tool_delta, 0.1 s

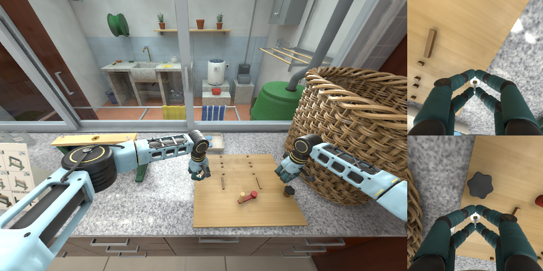R 377 566 360, -1 100 2, -95 -1 -30, 0, tips 19 -5 130, 19 7 130, -19 6 130, -19 -6 130. L -22 563 370, 0 100 2, -89 1 -46, 0, tips 18 7 129, 19 -6 130, -19 -7 131, -19 5 131. Base. Camera 631, 0 65 76, 100 0 0

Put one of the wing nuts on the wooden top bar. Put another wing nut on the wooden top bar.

R504541461499490493501t500528479i500458461m500458462r500541462 L499520447505497469500t500472480i500542461m500542461r500458460
